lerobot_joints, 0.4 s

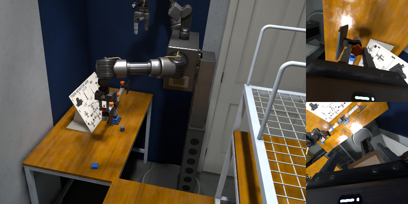R joints 159 15 -105 112 -62 63 -141, 330 -80 1481, 0 0 -100, -40 -92 0, 110. L joints 93 27 -114 104 -67 -3 75, 497 205 1027, 0 0 -100, 100 -1 0, 32. Torso joints 913. Base. Camera 34 1718 2013, 9 -86 -50, -99 -14 7
{"right_j1.pos": 159.4, "right_j2.pos": 14.6, "right_j3.pos": -104.7, "right_j4.pos": 111.8, "right_j5.pos": -62.2, "right_j6.pos": 63.1, "right_j7.pos": -141.2, "right_grip.pos": 100, "left_j1.pos": 93.3, "left_j2.pos": 26.8, "left_j3.pos": -114.5, "left_j4.pos": 103.8, "left_j5.pos": -67.0, "left_j6.pos": -2.8, "left_j7.pos": 75.2, "left_grip.pos": 29, "t1.pos": 912.6, "forward.pos": 0.0, "left.pos": 0.0, "turn_left.pos": 0.0}

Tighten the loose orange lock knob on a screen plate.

{"right_j1.pos": 159.1, "right_j2.pos": 14.7, "right_j3.pos": -104.5, "right_j4.pos": 112.2, "right_j5.pos": -62.0, "right_j6.pos": 62.8, "right_j7.pos": -140.8, "right_grip.pos": 100, "left_j1.pos": 96.1, "left_j2.pos": 25.4, "left_j3.pos": -120.2, "left_j4.pos": 104.1, "left_j5.pos": -61.9, "left_j6.pos": -1.2, "left_j7.pos": 23.2, "left_grip.pos": 20, "t1.pos": 914.5, "forward.pos": 0.0, "left.pos": 0.0, "turn_left.pos": 0.0}
